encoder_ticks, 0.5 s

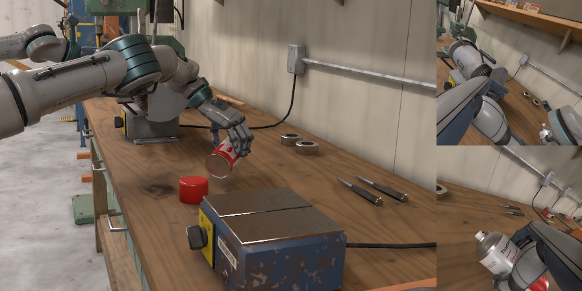R joints 105 1 62 54 44 104 -95, 696 -48 954, 18 1 -98, 47 -88 8, 59, tips 17 9 123, 20 83 123, 3 83 123, -13 82 119, -28 78 107. L joints 118 84 77 139 29 64 -61, 532 172 1128, 59 -67 -45, -74 -67 0, 93, tips 15 10 122, 21 -103 119, 4 -105 123, -13 -106 119, -28 -101 98. Torso joints 777. Camera -51 -987 1285, 58 77 -26, 80 -60 1
3240,2058,2757,2665,2547,3231,967,59,17,9,123,20,83,123,3,83,123,-13,82,119,-28,78,107,3392,3009,2924,3635,2373,2781,1356,93,15,10,122,21,-103,119,4,-105,123,-13,-106,119,-28,-101,98,777

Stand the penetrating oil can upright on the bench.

3266,2155,2810,2863,2425,3136,1266,44,16,48,112,20,57,119,4,69,120,-12,77,119,-27,78,107,3394,3008,2925,3635,2375,2783,1354,93,15,10,122,21,-103,119,4,-105,123,-12,-106,119,-28,-101,98,776
